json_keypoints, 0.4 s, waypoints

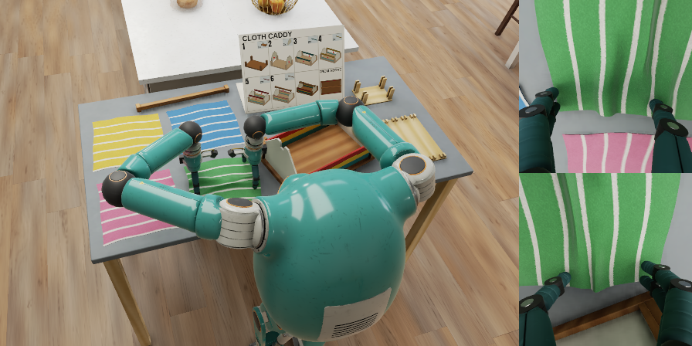R 404 76 882, 7 0 -100, 100 -7 7, 100, tips 0 -59 145, 12 58 147, -12 58 147. L 427 273 879, 4 0 -100, -100 7 -4, 126, tips 0 73 147, 12 -74 147, -12 -74 147. Base. Camera -543 409 2090, 60 -23 -77, -30 -95 5
{"right": {"points": [395.8, 75.8, 1001.4, 344.5, 79.9, 877.5, 463.7, 71.6, 885.9], "thumb": [0.0, -58.9, 145.5], "index": [11.5, 58.2, 146.8], "middle": [-11.5, 57.7, 146.9]}, "left": {"points": [422.1, 272.6, 999.2, 354.7, 277.9, 876.0, 500.3, 267.2, 882.6], "thumb": [0.0, 73.2, 146.5], "index": [11.5, -73.9, 147.0], "middle": [-11.5, -74.3, 146.6]}, "base": [0.0, 0.0, 0.000]}

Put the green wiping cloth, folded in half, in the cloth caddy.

{"right": {"points": [395.9, 75.8, 995.6, 344.4, 79.9, 871.7, 464.0, 71.6, 880.0], "thumb": [0.0, -58.8, 145.5], "index": [11.5, 58.5, 146.6], "middle": [-11.5, 58.0, 146.8]}, "left": {"points": [418.5, 273.6, 996.3, 354.0, 279.1, 871.6, 499.4, 268.4, 881.6], "thumb": [0.0, 78.2, 144.4], "index": [11.5, -73.8, 147.0], "middle": [-11.5, -74.2, 146.7]}, "base": [0.0, 0.1, 0.000]}
